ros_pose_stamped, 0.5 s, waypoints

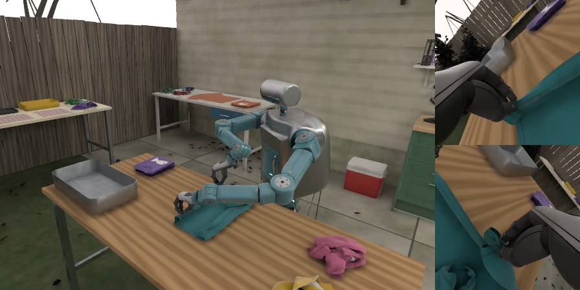R 452 74 903, 0 0 -100, 80 -60 0, 0, tips 16 40 123, 22 56 124, 4 55 124. L 662 220 861, 22 -24 -94, -63 71 -33, 0, tips 16 -42 123, 21 -55 124, 4 -55 123. Base. Camera 800 1304 1576, -25 -91 -34, -97 25 2
right_pose: {position: {x: 0.4517, y: 0.0739, z: 0.9034}, orientation: {x: 0.895, y: 0.446, z: 0.000, w: 0.001}}
right_gripper: {position: 0.0000}
right_thumb: {thumb_x: 0.0161, thumb_y: 0.0403, thumb_z: 0.1228}
right_index: {index_x: 0.0215, index_y: 0.0558, index_z: 0.1244}
right_middle: {middle_x: 0.0042, middle_y: 0.0547, middle_z: 0.1239}
left_pose: {position: {x: 0.6621, y: 0.2199, z: 0.8608}, orientation: {x: -0.350, y: 0.922, z: -0.155, w: 0.061}}
left_gripper: {position: 0.0000}
left_thumb: {thumb_x: 0.0155, thumb_y: -0.0415, thumb_z: 0.1225}
left_index: {index_x: 0.0211, index_y: -0.0549, index_z: 0.1244}
left_middle: {middle_x: 0.0041, middle_y: -0.0545, middle_z: 0.1234}
base: {forward: 0.0000, left: 0.0000, turn_left: 0.000}

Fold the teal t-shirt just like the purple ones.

right_pose: {position: {x: 0.4268, y: 0.1086, z: 0.8803}, orientation: {x: 0.806, y: 0.592, z: 0.000, w: -0.001}}
right_thumb: {thumb_x: 0.0163, thumb_y: 0.0461, thumb_z: 0.1205}
right_index: {index_x: 0.0210, index_y: 0.0501, index_z: 0.1224}
right_middle: {middle_x: 0.0043, middle_y: 0.0534, middle_z: 0.1232}
left_pose: {position: {x: 0.6474, y: 0.2384, z: 0.8497}, orientation: {x: -0.341, y: 0.906, z: -0.233, w: 0.088}}
left_thumb: {thumb_x: 0.0159, thumb_y: -0.0471, thumb_z: 0.1206}
left_index: {index_x: 0.0207, index_y: -0.0494, index_z: 0.1223}
left_middle: {middle_x: 0.0041, middle_y: -0.0546, middle_z: 0.1233}
base: {forward: 0.0000, left: -0.0001, turn_left: 0.000}
